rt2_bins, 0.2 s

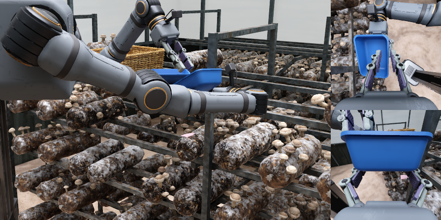R 506 172 1246, -52 85 -4, 85 51 -10, 97. L 456 163 1333, 44 -53 -73, -80 -60 -5, 25. Camera 227 -1112 1539, 13 96 -26, 99 -13 1

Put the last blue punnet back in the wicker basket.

0 128 128 128 128 128 128 27 128 128 127 128 128 128 195
